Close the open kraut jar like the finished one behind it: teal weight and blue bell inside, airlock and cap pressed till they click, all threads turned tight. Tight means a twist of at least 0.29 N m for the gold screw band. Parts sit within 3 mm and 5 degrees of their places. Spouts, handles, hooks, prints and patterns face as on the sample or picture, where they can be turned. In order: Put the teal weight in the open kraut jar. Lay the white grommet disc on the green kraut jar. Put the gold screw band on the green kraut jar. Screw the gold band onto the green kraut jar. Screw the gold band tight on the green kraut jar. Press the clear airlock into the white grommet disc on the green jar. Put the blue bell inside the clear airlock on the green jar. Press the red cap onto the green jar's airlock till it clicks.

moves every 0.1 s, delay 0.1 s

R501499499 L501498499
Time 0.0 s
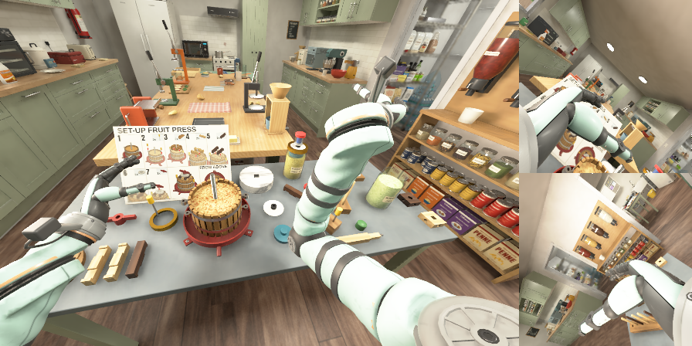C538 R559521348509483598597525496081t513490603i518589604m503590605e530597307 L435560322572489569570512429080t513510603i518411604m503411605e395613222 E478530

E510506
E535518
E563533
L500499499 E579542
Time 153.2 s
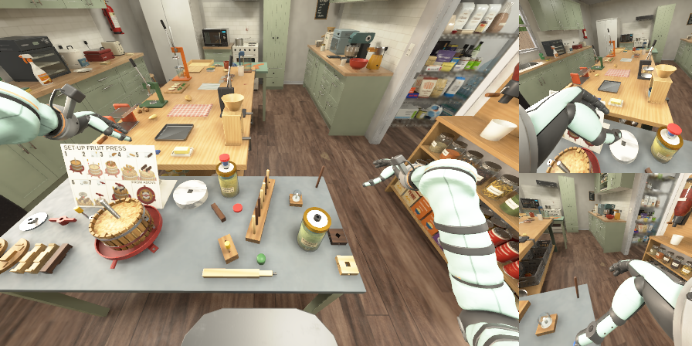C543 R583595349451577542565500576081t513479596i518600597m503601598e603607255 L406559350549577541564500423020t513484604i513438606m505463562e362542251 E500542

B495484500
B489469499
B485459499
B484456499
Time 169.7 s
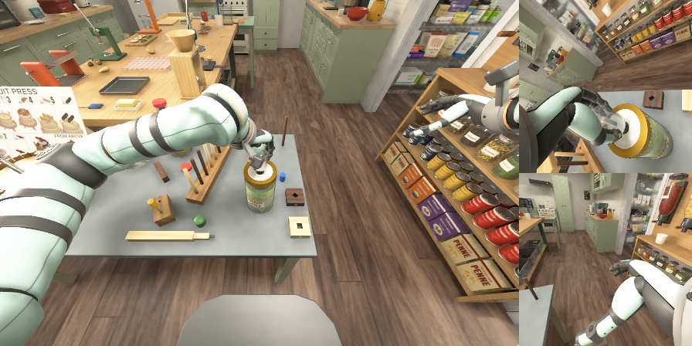C550 R583555333451577542565500576081t513479596i518600597m503601598e619576255 L496581327499600502439501421030t513483604i520441605m505440605e410558301 E500542

L499505499
L499506499
L499507499
L499510499
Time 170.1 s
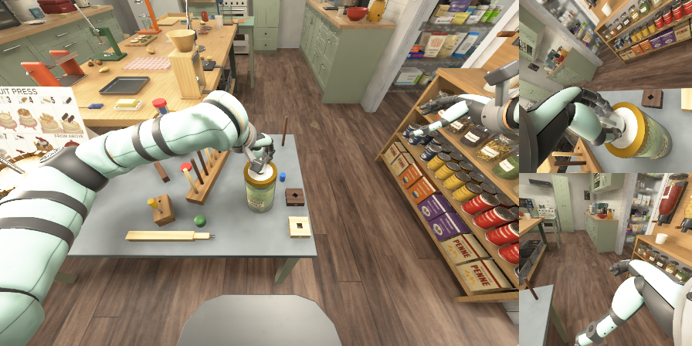C550 R583555333451577542565500576081t513479596i518600597m503601598e619576256 L496583327499600503439502421028t513482604i522442605m503440605e410560301 E500542

L498512500
L498513500m502520492
L498513500
L498512500
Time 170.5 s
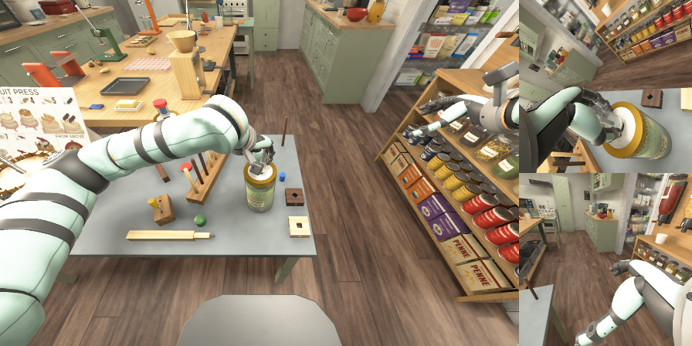C550 R583555333451577542565500576081t513479596i518600597m503601598e619577257 L496584328499600503439502421027t514482604i522443604m503440605e410561301 E500542

hold
hold
hold
Lt503467487i496515496m500518494
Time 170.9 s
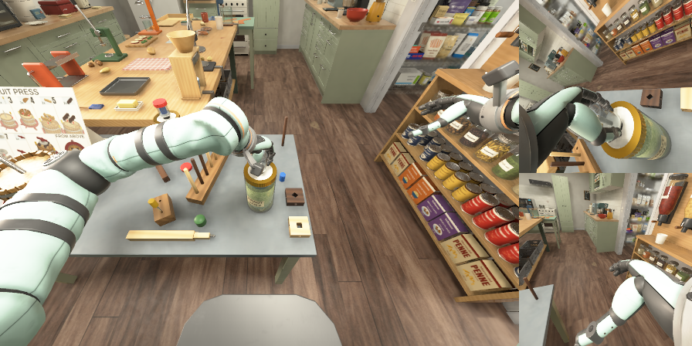C550 R583555333451577542565500576081t513479596i518600597m503601598e619577257 L496585327500600503439502421027t514482604i522444604m504440605e410562301 E500542

L497507501t502470490i496513497m501516495
L497504501t502473491i497511497m501515495
L498501500t501475492i497511497m501514496
L498499500t501476492i498510497m500513496
L498498500t500477493m500512496
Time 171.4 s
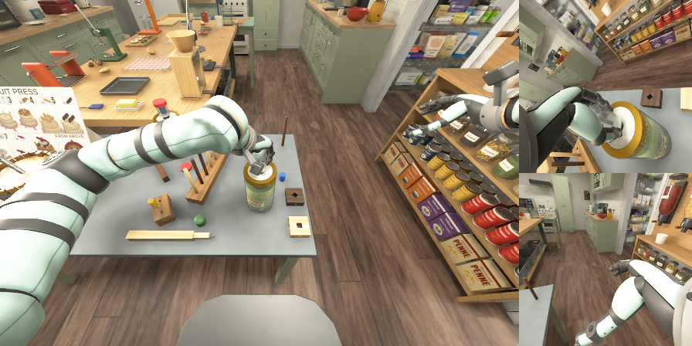C550 R582555333451577542565500576081t513479596i518600597m503601598e619576256 L496584327499600503439502421028t514482604i521443605m505440605e410561301 E500542

L498497499i498509498
L498497499t500478494
Lm500512496
hold
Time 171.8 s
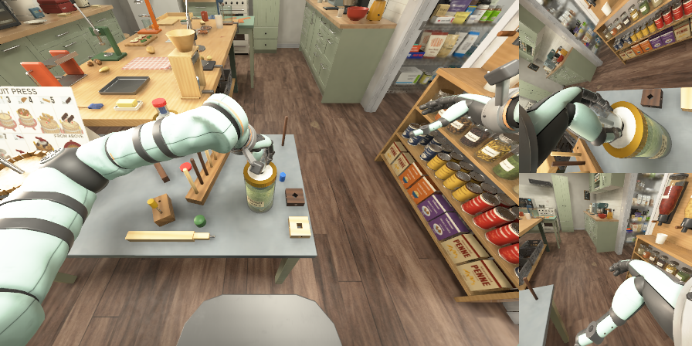C550 R583555333451577542565500576081t513479596i518600597m503601598e619576255 L496584327499600502439501421029t514483604i521443605m504439605e410560300 E500542

hold
Lt502469489i497514496m500516494
Lt503462484i497518494m500520492
L498502499t503462483
L498505499
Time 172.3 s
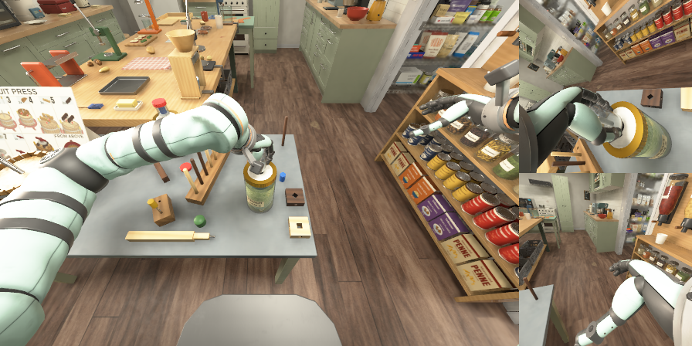C550 R582555333451577542565500576081t513479596i518600597m503601598e619576256 L496584327499600502439501421028t515482604i521443605m503440605e410561300 E500542

L499508499
L499511500
L498513500
L498515500
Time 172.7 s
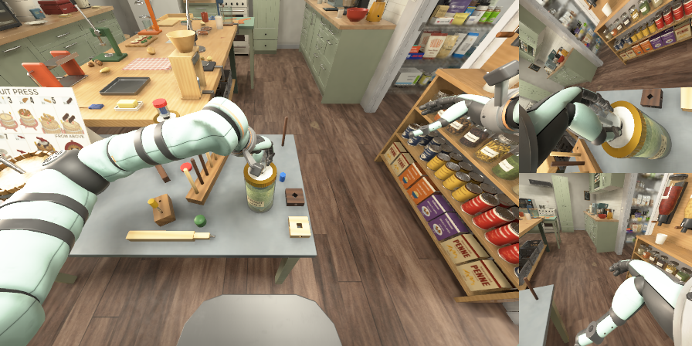C550 R583555333451577542565500576081t513479596i518600597m503601598e619577257 L496585328500600503439503421027t515481604i522443605m503439605e410562301 E500542

L498515500
L498515501
hold
hold
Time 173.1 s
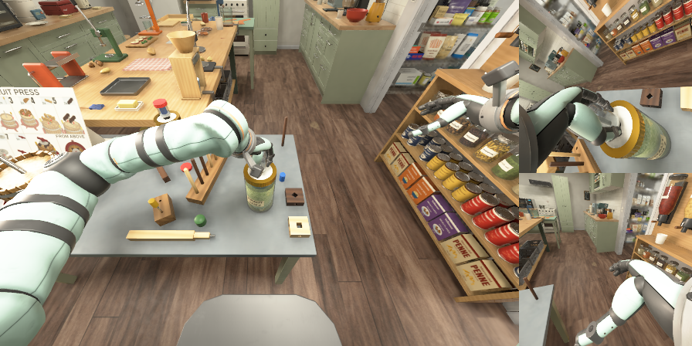C550 R583555334451577542565500576081t513479596i518600597m503601598e619577257 L496586328500600504439503421027t515481604i522444605m503439604e410563301 E500542

hold
L498511501t502468487i496515495m502518494
L498508501t501471490i496513496m502516495
L498505501t501474492i497511497m501515496
L498501500t500475492m500514496
